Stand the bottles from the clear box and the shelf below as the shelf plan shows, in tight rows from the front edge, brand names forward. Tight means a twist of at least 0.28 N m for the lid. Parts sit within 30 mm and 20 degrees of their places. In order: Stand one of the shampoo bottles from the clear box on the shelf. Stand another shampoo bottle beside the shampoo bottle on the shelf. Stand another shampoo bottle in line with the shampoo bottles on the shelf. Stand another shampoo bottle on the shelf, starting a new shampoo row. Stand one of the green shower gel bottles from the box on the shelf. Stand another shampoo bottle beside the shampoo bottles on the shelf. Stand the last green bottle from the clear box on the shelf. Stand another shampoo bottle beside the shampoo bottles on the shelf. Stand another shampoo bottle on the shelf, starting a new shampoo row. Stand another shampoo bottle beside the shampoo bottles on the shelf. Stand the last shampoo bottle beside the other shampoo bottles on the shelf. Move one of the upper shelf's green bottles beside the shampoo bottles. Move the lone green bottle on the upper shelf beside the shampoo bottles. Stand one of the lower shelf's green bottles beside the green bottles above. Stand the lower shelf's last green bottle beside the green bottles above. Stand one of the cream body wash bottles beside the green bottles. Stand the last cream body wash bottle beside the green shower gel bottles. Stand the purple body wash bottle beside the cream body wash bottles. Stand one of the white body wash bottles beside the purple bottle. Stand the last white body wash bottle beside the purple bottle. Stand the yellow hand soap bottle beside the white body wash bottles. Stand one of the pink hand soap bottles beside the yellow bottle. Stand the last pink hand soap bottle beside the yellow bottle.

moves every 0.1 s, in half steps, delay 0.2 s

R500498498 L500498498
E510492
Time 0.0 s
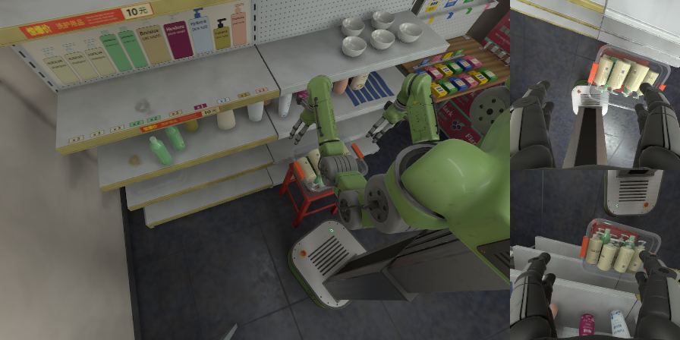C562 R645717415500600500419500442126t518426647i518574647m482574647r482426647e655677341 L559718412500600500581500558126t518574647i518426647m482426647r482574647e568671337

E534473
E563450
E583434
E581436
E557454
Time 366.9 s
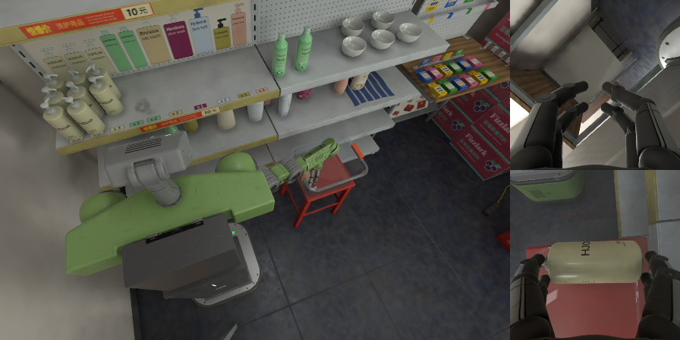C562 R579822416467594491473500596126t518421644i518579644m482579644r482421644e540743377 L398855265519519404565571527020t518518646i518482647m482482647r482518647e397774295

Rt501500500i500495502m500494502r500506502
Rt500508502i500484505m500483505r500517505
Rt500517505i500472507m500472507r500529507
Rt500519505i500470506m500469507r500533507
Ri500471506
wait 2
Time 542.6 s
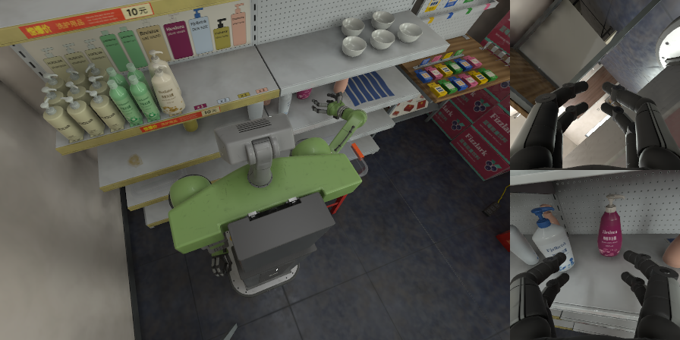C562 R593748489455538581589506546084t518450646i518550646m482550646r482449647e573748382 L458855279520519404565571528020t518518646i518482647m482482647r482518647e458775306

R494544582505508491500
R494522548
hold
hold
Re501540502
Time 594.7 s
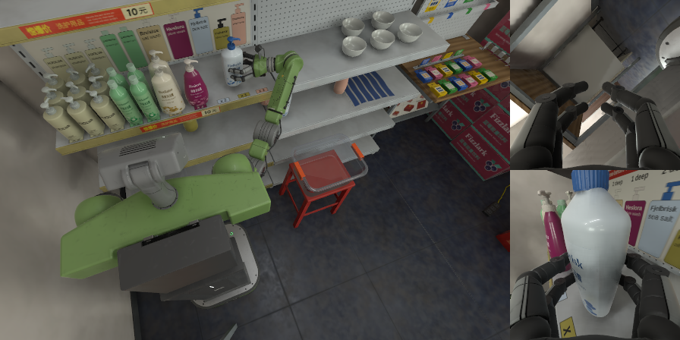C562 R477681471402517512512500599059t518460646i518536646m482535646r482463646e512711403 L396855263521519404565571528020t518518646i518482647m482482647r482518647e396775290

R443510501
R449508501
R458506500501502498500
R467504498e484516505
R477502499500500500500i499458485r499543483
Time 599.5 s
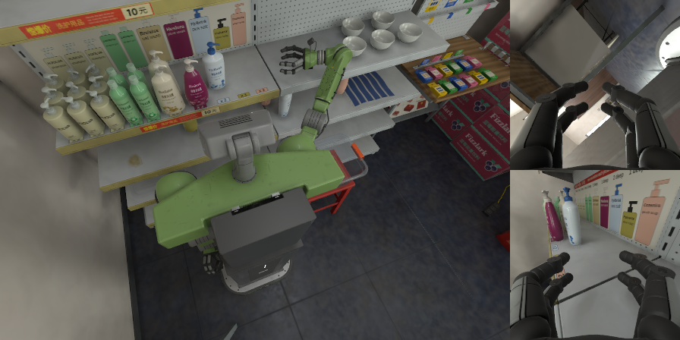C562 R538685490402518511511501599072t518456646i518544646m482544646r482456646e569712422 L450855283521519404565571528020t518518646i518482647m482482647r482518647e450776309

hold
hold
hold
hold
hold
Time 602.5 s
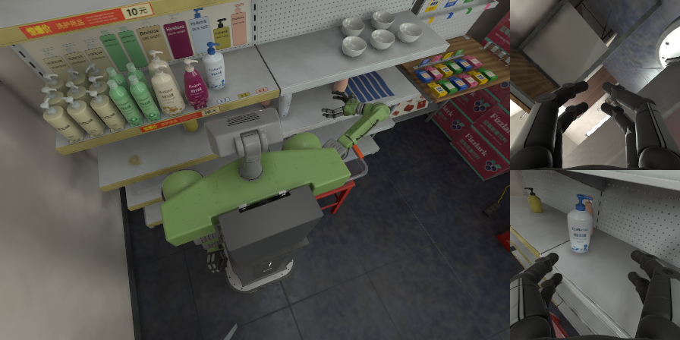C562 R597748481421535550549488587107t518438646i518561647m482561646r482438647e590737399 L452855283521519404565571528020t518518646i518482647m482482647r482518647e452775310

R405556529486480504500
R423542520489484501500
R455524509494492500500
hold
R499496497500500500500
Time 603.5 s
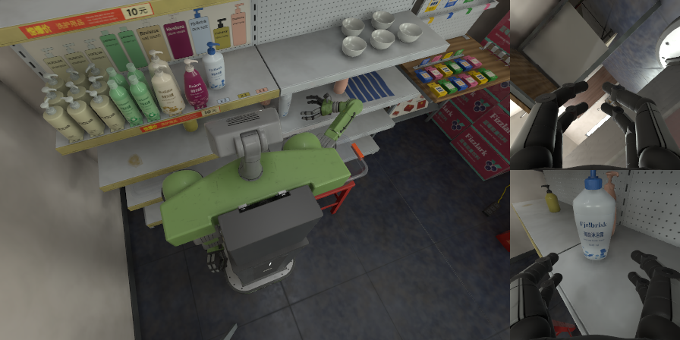C562 R574762489413537532535500594107t518438646i518561647m482561646r482438647e581740408 L452855283521519404565571528020t518518646i518482647m482482647r482518647e452775310

R427504525
R425504525
R430504524
R437504520500500500500
R448502517
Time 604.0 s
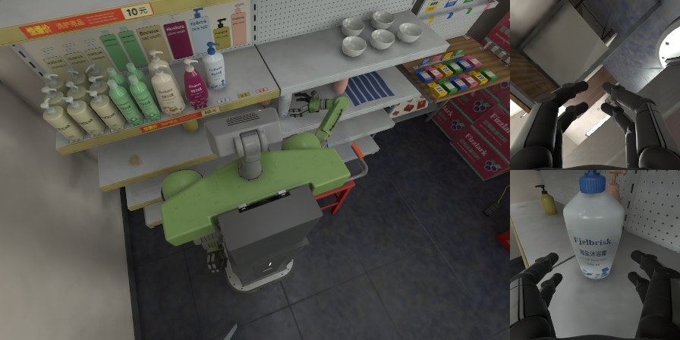C562 R556763496413538532535500594107t518438646i518561647m482561646r482438647e571744409 L452855283521519404565571528020t518518646i518482647m482482647r482518647e452775310

R461500511
R473500506
R485498502
Re499508504
hold
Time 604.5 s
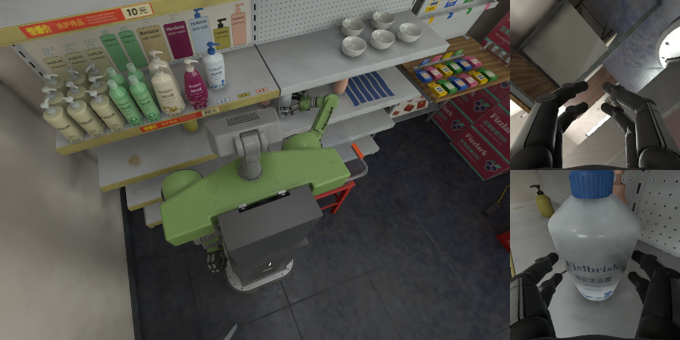C562 R547764499413538532535500594107t518438646i518561647m482561646r482438647e567746410 L452855283521519404565571528020t518518646i518482647m482482647r482518647e452775310

hold
Rt500505500i500497500m500497500r500502500
Rt500508500i500495500m500494500r500505500
Rt500506500i500495500
Ri500495500m500494500r500505500
Ri500495500m500494500r500505500
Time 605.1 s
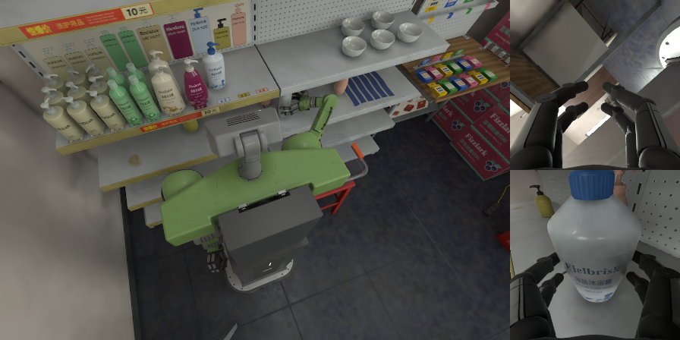C562 R547764499413537532535500594095t518445646i518557647m482556646r482442647e567746410 L452855283521519404565571528020t518518646i518482647m482482647r482518647e452775310

Ri500495500m500494500r500505500
Rt500502500i500495500m500494500r500505500
Rt500503500i500495500m500494500r500505500
Rt500504500i500495500m500494500r500505500
Rt500504500i500500501m500499500r500505500
R499498497t500499500i500501500r500505500
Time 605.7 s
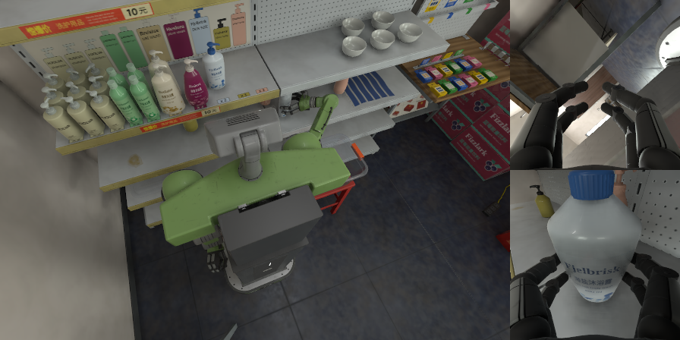C562 R547764499413537532535500594087t518448646i518550646m482548646r482450647e567746410 L452855283521519404565571528020t518518646i518482647m482482647r482518647e452775310

Rt500501500i500498500m500498500r500501500
Rt500513500i500480499m500480499r500517499
Rt500526498i500463494m500463494r500535494
Rt500534495i500453489m500453488r500547488
Rt500534495
hold
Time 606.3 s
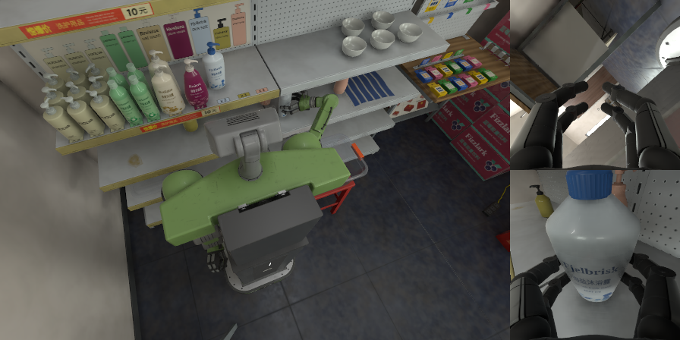C562 R547764499413538532535500594081t518450647i518547647m482545646r482454647e567746410 L452855283521519404565571528020t518518646i518482647m482482647r482518647e452775310

hold
R501488498
R504480493
R525472472
R551472445
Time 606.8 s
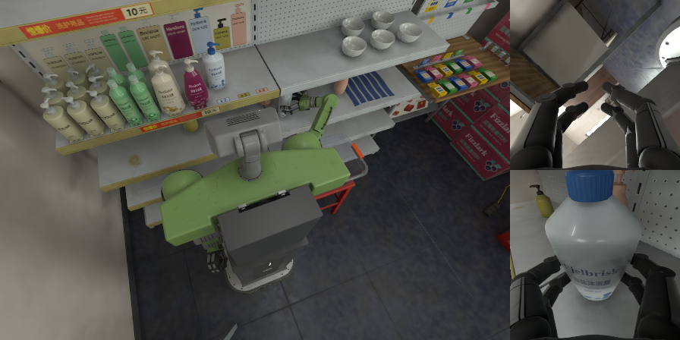C562 R547763499413538532535501594081t518450646i518546647m482545646r482455647e567746410 L452855284521519404565571528020t518518646i518482647m482482647r482518647e452776310

R569478427
R574484423
R577490421
R575494421
R574492423e531498468
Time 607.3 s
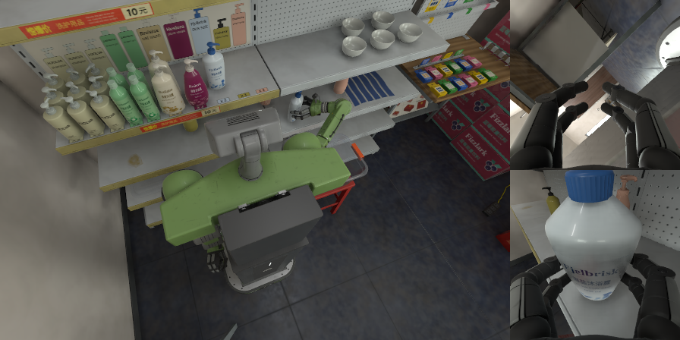C562 R564759482413538533535500594081t518450646i518546647m482545646r482455647e573748400 L452855283521519404565571528020t518518646i518482647m482482647r482518647e452775310

R569484427500500500500e527482468
R545458436501506496500e506470460
R514428448502514492500e483466453 Le501500498
R480400450505520491500e459468443
R453384448504520495500e447474442
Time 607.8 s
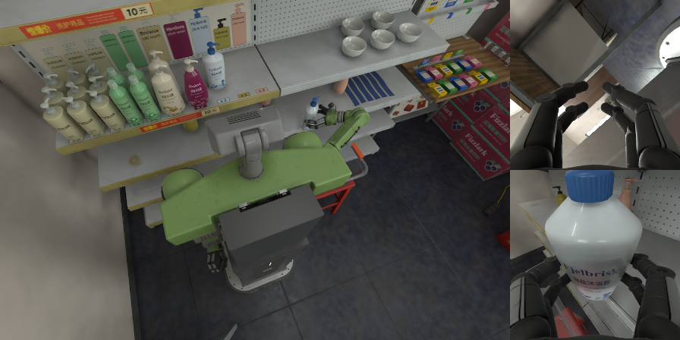C562 R578753465416540538540498591081t518450646i518546647m482545646r482455647e575744389 L452855284521519404565571528020t518518646i518482647m482482647r482518647e452775311

R428382448504514501500e443482447 Le502502494
R412394452505506506500e448494459
R403402455505500512500e453502469
R396404457504494514500e462508480
R392408458503488516500e471512491
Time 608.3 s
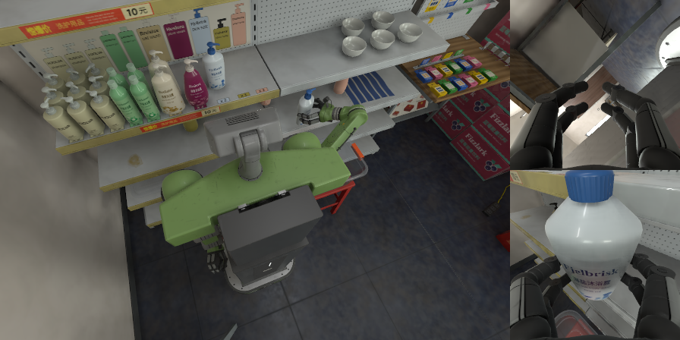C562 R560726453422538549551495586081t518450646i518546647m482545646r482455647e562741376 L452855283521519404565571528020t518518646i518482647m482482647r482518647e452776310

R389412459503484518500e479512500 Le498498506
R390414457502480520500e480506504
R390416455503474518500e485504514
R391416453503470516500e488498524
R391416453502466513500e488490532
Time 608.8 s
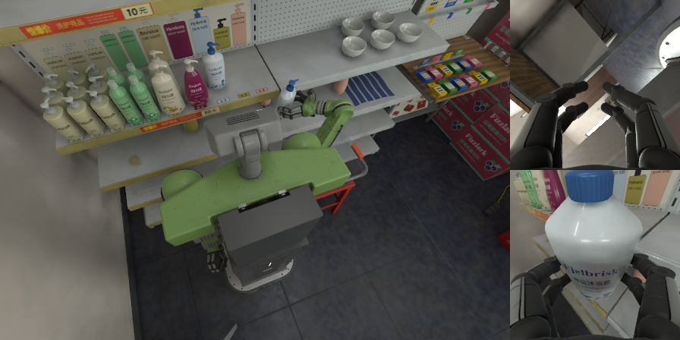C562 R532704443411526538539500592081t518450646i518546647m482545646r482455647e556744376 L452855283521519404565571528020t518518646i518482647m482482647r482518647e452776310

R388416455503462511500e486480544
R389420459501458509500e485476560
R401430469503460505500e482472570
R421442479503468503500
R454464488501482503500
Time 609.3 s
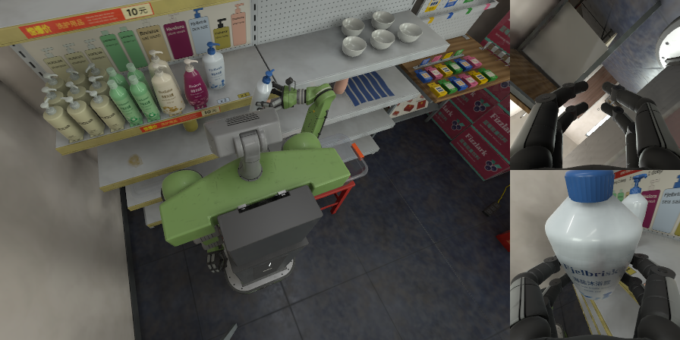C562 R503685432402518507507501600080t518450646i518546647m482545646r482455647e552739389 L452855283521519404565571528020t518518646i518482647m482482647r482518647e452776310

R483484493
hold
R501496496502500501500
B499499500
B492495500
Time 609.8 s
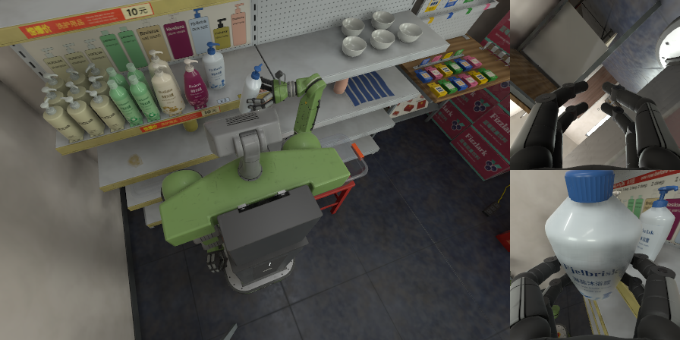C562 R498681431401517499499500600080t518450646i518546647m482545646r482455647e550736393 L452855283521519404565571528020t518518646i518482647m482482647r482518647e452776310

B479487500
B468480500
R514492488 B465477500
B470481500
B484490500
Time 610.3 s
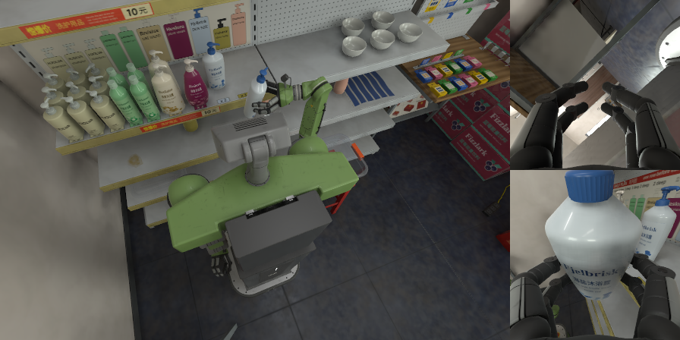C562 R508680422401517499499499600080t518450646i518546647m482545646r482455647e560736385 L463855275521519404565571528020t518518646i518482647m482482647r482518647e463776301

hold
hold
hold
hold
hold
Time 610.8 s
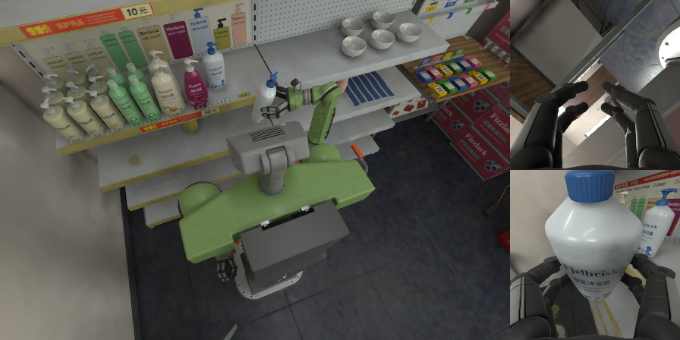C562 R510681421402518499499500600080t518450646i518546647m482545646r482455647e564736382 L466855273521519404565570528020t518518646i518482647m482482647r482518647e466776299

hold
hold
hold
hold
hold
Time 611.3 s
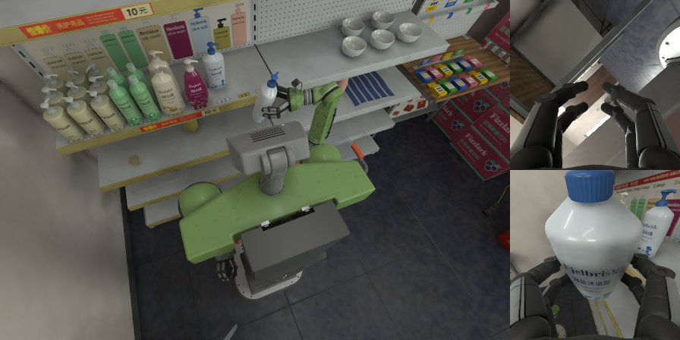C562 R512681420401517499499500600080t518450646i518546647m482545646r482455647e564736382 L466855273521519404565571528020t518518646i518482647m482482647r482518647e467776299

R485492502498512493500
R466490508498526487500
R448494511497536482500
R440496513498544479500
R440496513500546479500
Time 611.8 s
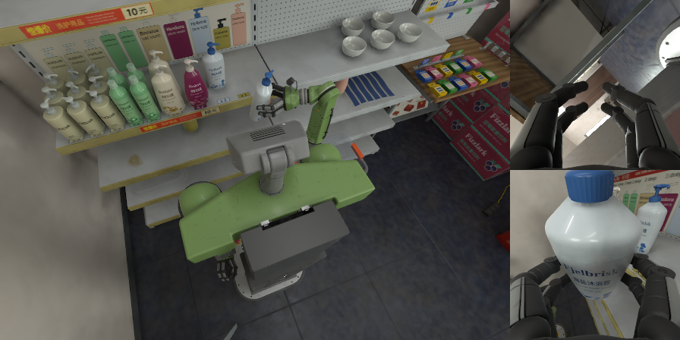C562 R505681423404525514514501599080t518450646i518546647m482545646r482455647e560734382 L466855273521519404565571528020t518518646i518482647m482482647r482518647e467776299

R446494511501544484500
R455490511504542487500
R462486509505542491500
R464484508504540495500
R467484506503538497500
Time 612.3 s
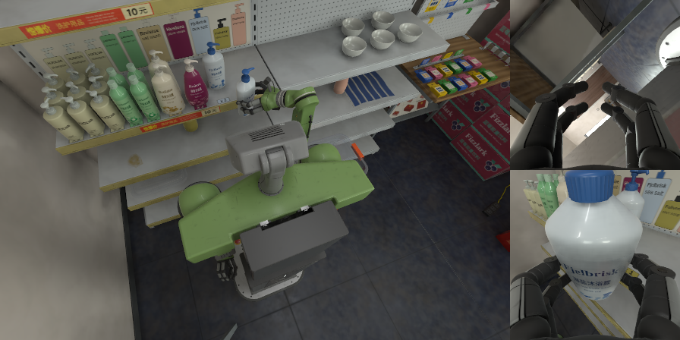C562 R492680428421538548551496586080t518450646i518546647m482545646r482455647e546731380 L466855273521519404565571528020t518518646i518482647m482482647r482518647e466776299

R465484506503536499500
R464486508499536502500
R461492511496536505500e420498496
R460496513494536506500e423498491
R462498515494532506500e440498483
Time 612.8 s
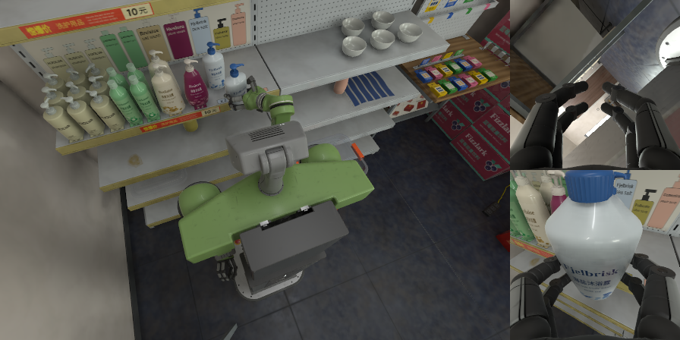C562 R483678432441539571576496565080t518450646i518546647m482545646r482455647e527729378 L466855273521519404565571528020t518518646i518482647m482482647r482518647e467776299

R469500513496524507500
R483498507499514504500
R497496501501506503500
hold
hold
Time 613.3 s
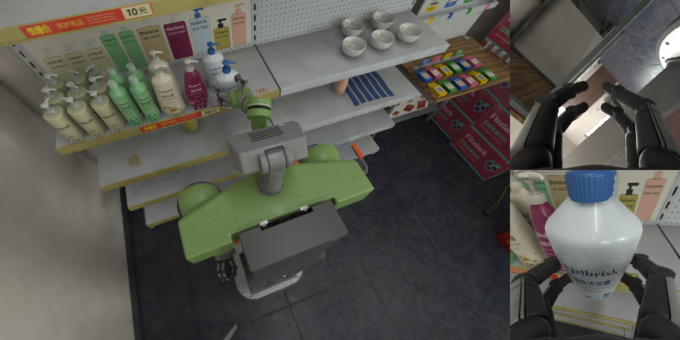C562 R476679436453540579586501550080t518450646i518546647m482545646r482455647e517729376 L466855273521519404565571528020t518518646i518482647m482482647r482518647e467776299

hold
hold
R503496497
R505496497
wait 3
R495500509
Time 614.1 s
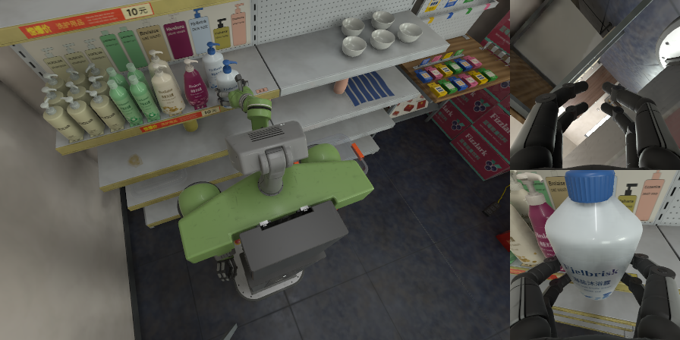C562 R476679436453540579586502550080t518450646i518546647m482545646r482455647e518729376 L466855273521519404565571528020t518518646i518482647m482482647r482518647e467776299

R486504525502500501500
R478510537
R474512542504498501500
R471512545
R474510544504498499500
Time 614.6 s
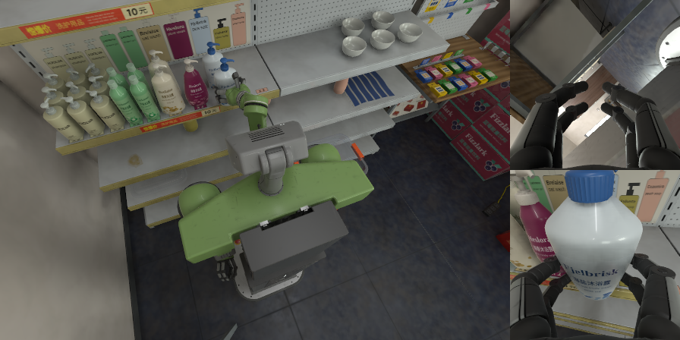C562 R472682443453539579586501551080t518450646i518546647m482545646r482455647e517731379 L466855273521519404565571528020t518518646i518482647m482482647r482518647e467776299

R475508538
R481506534
R486504525
R491504516
R496506507
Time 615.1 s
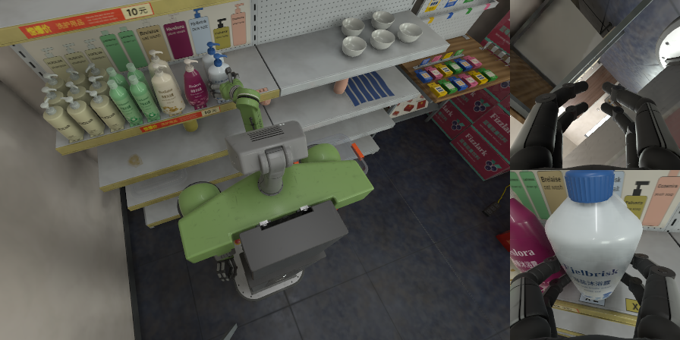C562 R465685454453538579586500551080t518450646i518546647m482545646r482455647e516732383 L466855273521519404565571528020t518518646i518482647m482482647r482518647e467776299

R500506500
hold
hold
hold
hold
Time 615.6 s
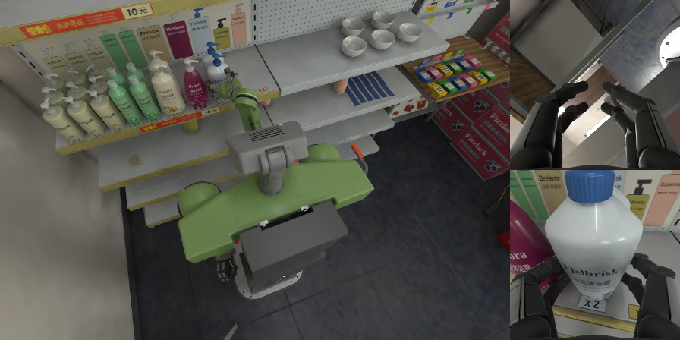C562 R465686455452538580586500551080t518450646i518546647m482545646r482455647e516733383 L466855273521519404565571528020t518518646i518482647m482482647r482518647e467776299

R503496499
hold
hold
hold
hold
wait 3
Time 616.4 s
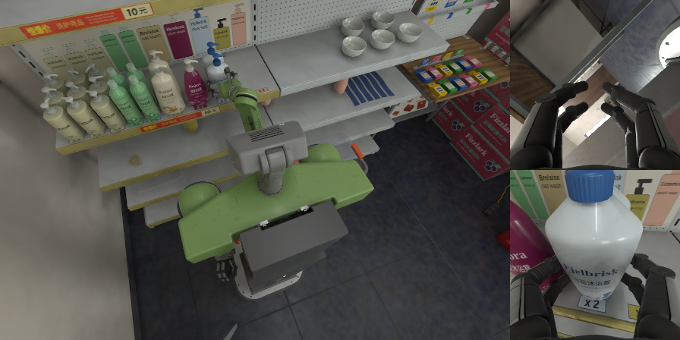C562 R465686455453538579586500551080t518450646i518546647m482545646r482455647e516733383 L466855273521519404565571528020t518518646i518482647m482482647r482518647e467776299

R503498499t500524498i500467495m500467494r500532494
Rt500507500i500490500m500490500r500510500
Rt500499500i500501500m500501500r500499500
R501498496t500499500i500501500m500501500r500499500
Rt500499500i500501500m500501500r500499500
Rt500498500i500501500m500502500r500498500
Rt500495500i500504500m500507500r500493500
Rt500497500i500505500
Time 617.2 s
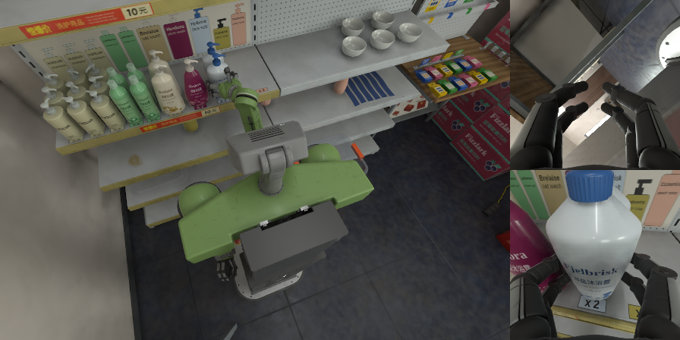C562 R465686455452538580586500551087t518447646i518550647m482548647r482452647e516733383 L466855273521519404565571528020t518518646i518482647m482482647r482518647e467776299

Rt501500500m500504500
Rt500502500i500501500
R504500495
R512500483
R521498467
R530496451
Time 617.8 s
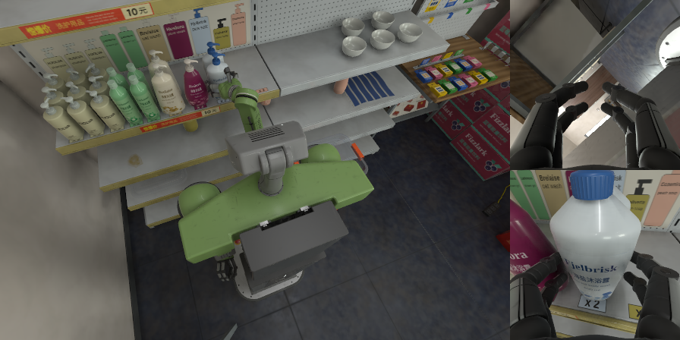C562 R465686455453538579586500551093t518446646i518554647m482554647r482446647e517734383 L466855273521519404565571528020t518518646i518482647m482482647r482518647e467776299

R538494439
R547492424
R553504418499502497500
R549546438493504489500
R539590462484506483500
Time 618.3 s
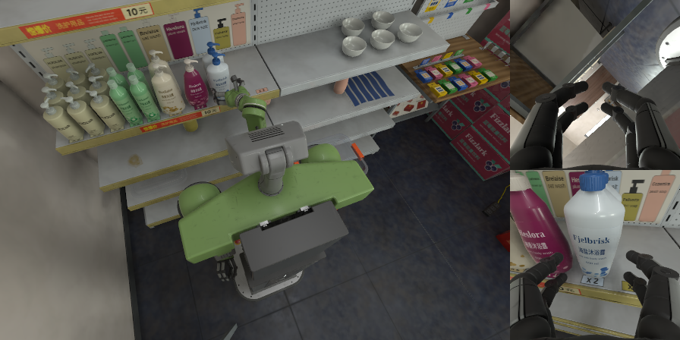C562 R474685439452537580586500551092t518446646i518554647m482554647r482446647e521737374 L466855273521519404565571528020t518518646i518482647m482482647r482518647e467776299

R523618480483510482500
R509626484485512487500
R489628482489510496500
R469620480494508506500
R448606484502506513500
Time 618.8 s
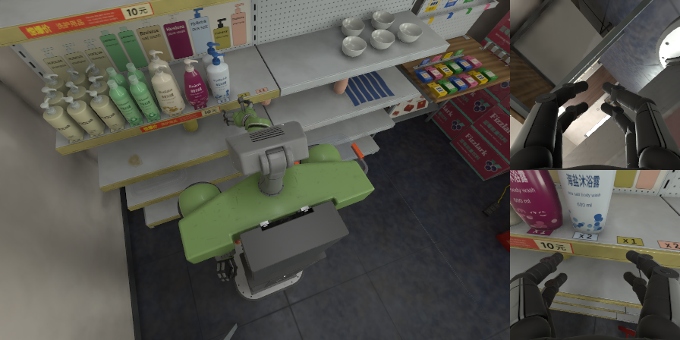C562 R481712431463550578589495545092t518446646i518554647m482554647r482446647e532751361 L466855273521519404565571528020t518518646i518482647m482482647r482518647e467776299

R433592487510502516500
R418588493512498516500
R410588499508498513500
R408588511
R407586521501500504500
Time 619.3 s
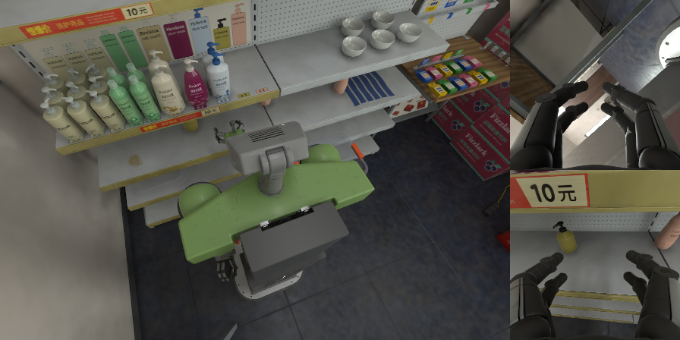C562 R464738428460543581590504543092t518446646i518554647m482554647r482446647e539765352 L466855273521519404565571528020t518518646i518482647m482482647r482518647e467776299

R406584533499502502500
R403578541501504498500
R402572547503504497500
R402564547505502497500
R412550540507498498500
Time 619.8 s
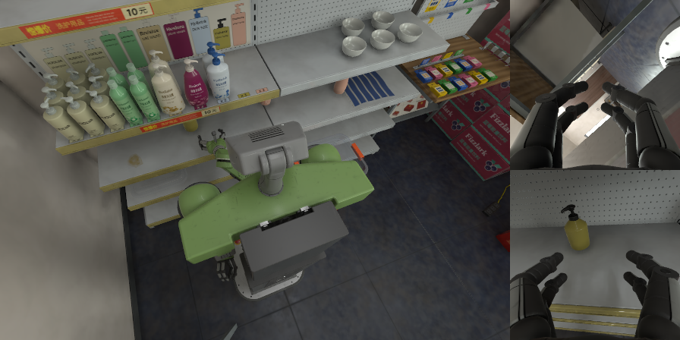C562 R439760436462541583591504540092t518446646i518554647m482554647r482446647e526765357 L466855273521519404565571528020t518518646i518482647m482482647r482518647e467776299

R430534529507494498500
R462516515504496499500
R487502507
hold
Re502510501
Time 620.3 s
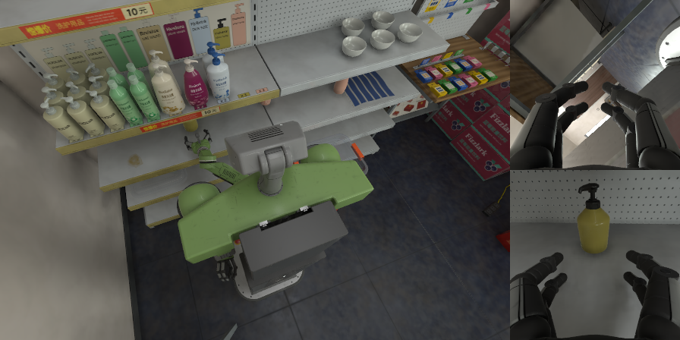C562 R421770443461538584591500542092t518446646i518554647m482554647r482446647e515762361 L466855273521519404565571528020t518518646i518482647m482482647r482518647e467776299

hold
hold
R503498499
R499498504t500498500i500502500m500502500r500498500
R487500521500506500500
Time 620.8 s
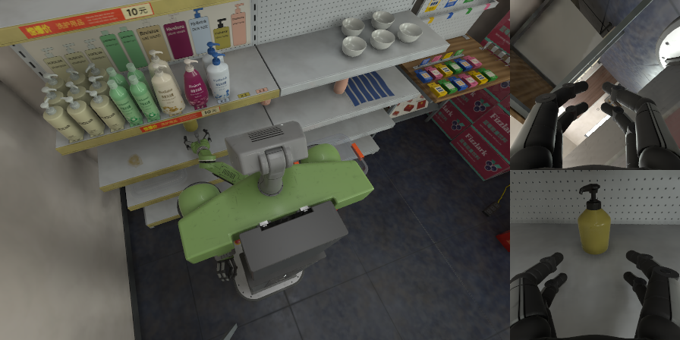C562 R421770444461538584591500542092t518446646i518554647m482554647r482446647e515762361 L466855273521519404565571528020t518518646i518482647m482482647r482518647e467776299

R474500542501510498500
R464500560501512498500
R464502568500510500500
R469504572
R475504568
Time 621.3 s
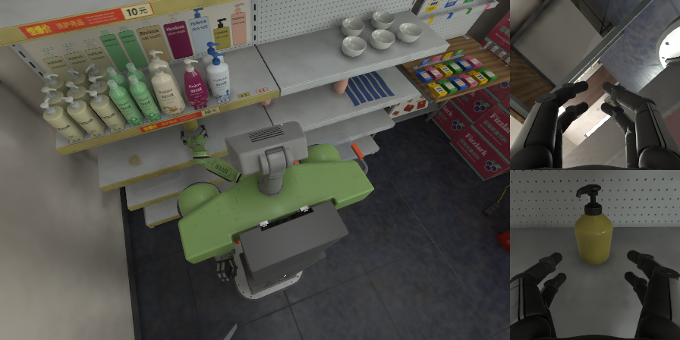C562 R415771455468538587594499534096t518444646i518556647m482556647r482444647e504754368 L466855273521519404565571528020t518518646i518482647m482482647r482518647e467776299

R481502561
R484500552
R488500538500500500500
R492500525
R498500512
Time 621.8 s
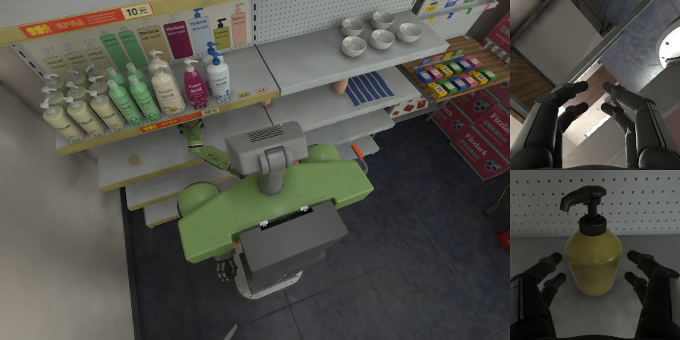C562 R409772470469538587594499534096t518444646i518556647m482556647r482444647e496743378 L466855273521519404565571528020t518518646i518482647m482482647r482518647e467776299

hold
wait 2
Rt500502500m500499500
Rt500507500i500496500m500495500r500504500
Rt500506500
Ri500496500m500495500r500504500
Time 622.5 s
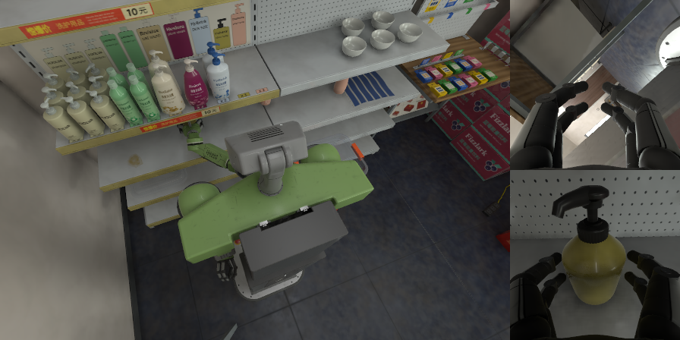C562 R408772472469538587594499534093t518447646i518555647m482554647r482445647e495741379 L466855273521519404565571528020t518518646i518482647m482482647r482518647e467776299

Ri500496500m500495500r500504500
Ri500496500m500495500r500504500
Rt500502500i500496500m500495500r500504500
Rt500503500i500496500m500495500r500504500
Rt500503500i500496500m500495500r500505500
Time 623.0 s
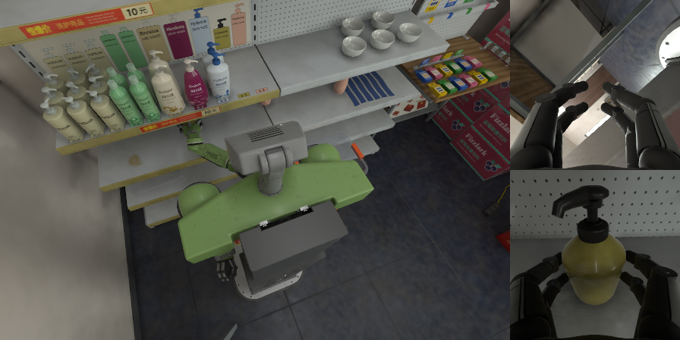C562 R408772472469538587594499534082t518451646i518549647m482547647r482451647e495741379 L466855273521519404565571528020t518518646i518482647m482482647r482518647e467776299

Rt500503500i500496500m500495500
Rt500503500i500495500m500501500r500499500
Rt500499500i500495500m500501500r500499500
Rt500504501i500493500m500492500r500508500
Rt500515499i500479497m500477497r500523498
Rt500525496i500467492m500465492r500536493
Rt500527495i500463491m500463491r500538492
hold
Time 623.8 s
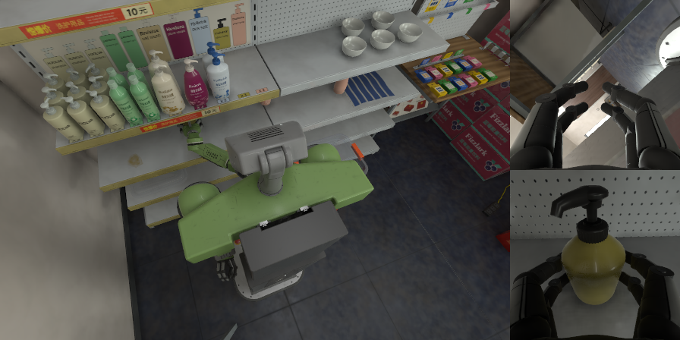C562 R408772472469538587594499534072t518455647i518543647m482543646r482454647e495741379 L466855273521519404565571528020t518518646i518482647m482482647r482518647e467776299

hold
R503488499
R504480493
R513472466
R524474436
R533482414
